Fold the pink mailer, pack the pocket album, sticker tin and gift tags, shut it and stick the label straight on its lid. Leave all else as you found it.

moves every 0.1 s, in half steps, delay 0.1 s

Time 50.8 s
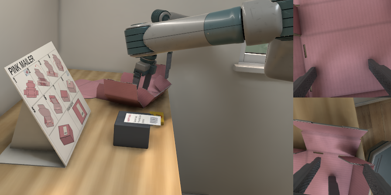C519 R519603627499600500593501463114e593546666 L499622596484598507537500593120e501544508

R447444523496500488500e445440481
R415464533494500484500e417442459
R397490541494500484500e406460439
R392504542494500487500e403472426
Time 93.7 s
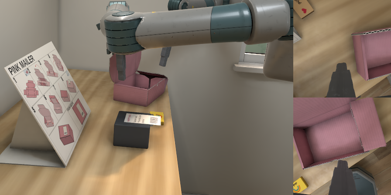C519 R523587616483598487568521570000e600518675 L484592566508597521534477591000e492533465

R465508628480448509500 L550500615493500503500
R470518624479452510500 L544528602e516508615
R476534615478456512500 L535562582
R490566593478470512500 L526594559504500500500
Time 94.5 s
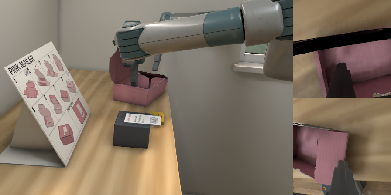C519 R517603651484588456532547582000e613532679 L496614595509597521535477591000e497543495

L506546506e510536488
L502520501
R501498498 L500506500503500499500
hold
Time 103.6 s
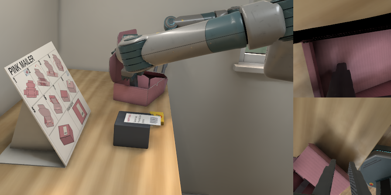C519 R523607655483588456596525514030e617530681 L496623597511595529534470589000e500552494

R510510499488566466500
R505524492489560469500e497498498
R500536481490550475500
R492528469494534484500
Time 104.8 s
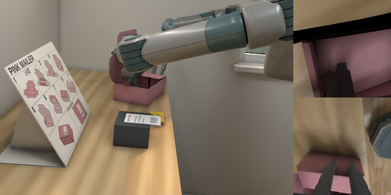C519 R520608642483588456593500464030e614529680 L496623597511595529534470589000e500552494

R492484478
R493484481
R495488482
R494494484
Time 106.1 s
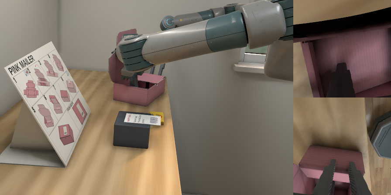C519 R518606638484589458593500464030e611527679 L496622597511595528535470589000e499552494

R501496498
hold
R499494497
R498492492
R497494491
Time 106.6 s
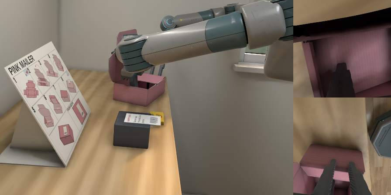C519 R518605638483589457593500464030e612527679 L496622597511595528534470589000e500552494

R498498489
R497500491
R497504491
R497510491
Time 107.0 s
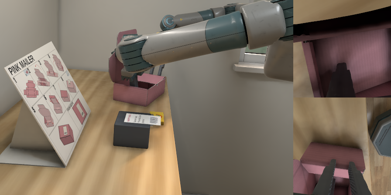C519 R518604637483588456593500464030e612527679 L496623597511595528534470589000e500552494

hold
hold
R499508494
hold
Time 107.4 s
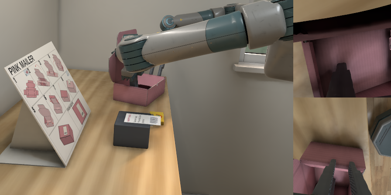C519 R518605636483588456593500464030e611528679 L496623597510595528534470589000e500552494

hold
hold
R500510496 L506498502
R499512497 L508476505503500499500
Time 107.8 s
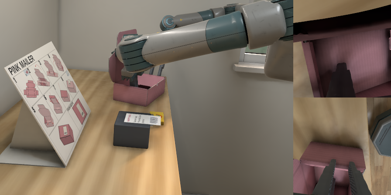C519 R518605636483588456593500464030e611528679 L496623597510595528534470589000e500552494

L524452530510500495500
R501512498 L541434558522500492500e500492512
Re491498496 L555438581528500490500e508504522
L563454591532500487500e515520529
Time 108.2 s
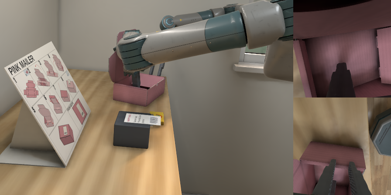C519 R517605636483588455593500464030e611528679 L500616602513594533533465587000e499551495

L562476599533500486500e525536535
L555496600533500486500e532548539
L539514580528500490500e532548532
L525526554520498494500
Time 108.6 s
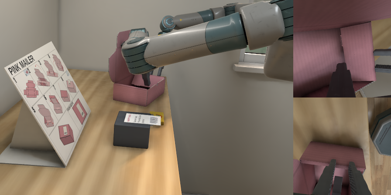C519 R517605636483588455593500464030e611527679 L510611619520584550530446579000e503555500

L513532535515498495500
L512534526512500496500
L510530525509500497500
L511524524508500498500
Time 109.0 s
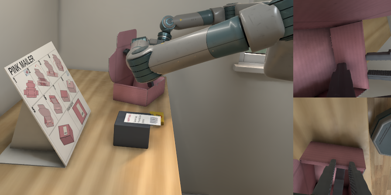C519 R517605636483588455593500464030e611527679 L514616628523578559527437573000e507562503

L511516524
L510512521
L508506517
L504502512
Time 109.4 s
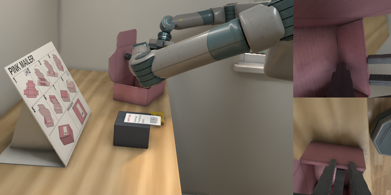C519 R517605636483588455593500464030e611527679 L516619632523575561527434571000e510566506

L505502510
hold
hold
R500512496516500494500
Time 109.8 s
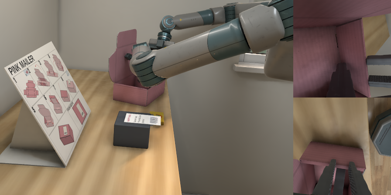C519 R517605636483588456593500464030e611527679 L516619633523576561527435571000e510565507

R502512494529500488500
R502512494541500484500
R502512494542500482500
R502514494542500482500
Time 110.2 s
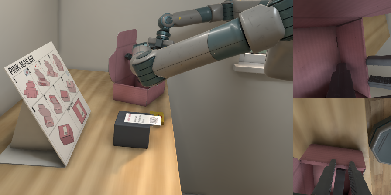C519 R517605636487594468593500464030e606522678 L516620633523576561527435571000e510565507

R502514494541500484500
R502516494539498484500
R502518494534498488500 L505498508
R502524494522498492500
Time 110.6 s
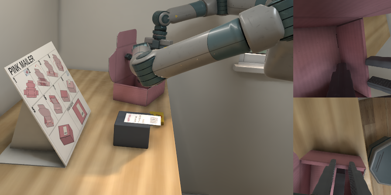C519 R517605636497600494593500464030e595516672 L516620633523576561527435571000e511565507

R502528494
R502528494501500498500
hold
R503528495498500499500
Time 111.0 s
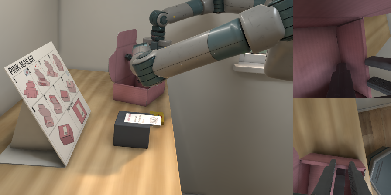C519 R517605636501600504593501464030e590514669 L516620633523576561527435571000e511565508

hold
hold
L497486486
L488472464500500500500
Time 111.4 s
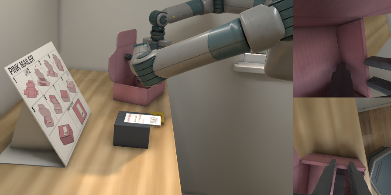C519 R517605636501600504593500464030e590514669 L516620633523576561527435571000e511565508

L474452429496500502500
R503524495 L461440401488500504500e451454428
R503506495 L452432390480500506500e447432435
R503480492 L447426390470500509500
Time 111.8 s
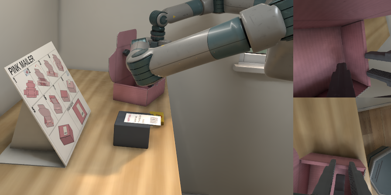C519 R517605636501600503593500464030e590514669 L513613623522578559528437573000e505562498

R504442483500498500500 L444420395461502513500
R504410467502496501540e493450493 L440414397453502517500
R507420431504494500540e474448478 L438418393453502517500
R508458396506490499533 L438430386459500516500
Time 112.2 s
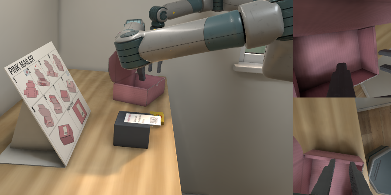C519 R517597634501600503594500465048e590510669 L502601605516590542532455584000e497546492

R507490371507486497500 L436454378470500509500e479438451
R502504363507484497500 L435474372e482462424
R503510362506486499500 L439490370e487482399
R506512361506486499500 L444498369
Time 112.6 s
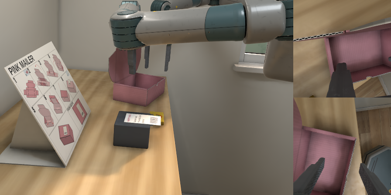C519 R518592614501600507596501472081e580504662 L491591585509597524534475590000e493533484

R508510362506486499500 L447498371497500501500
R509510363506484499500 L448498374
R508512365506486499500 L447498375
R507512367506486499500 L445498374
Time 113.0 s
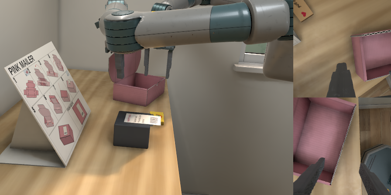C519 R518594590501599511598501481081e566505648 L481591562508597523534476591000e492533464

R506510366506486499500 L445498374e515492403
R506510366506486499500 L450498382e517490411
R507510364507484500500 L466498419
R508516369507484500500 L485498460
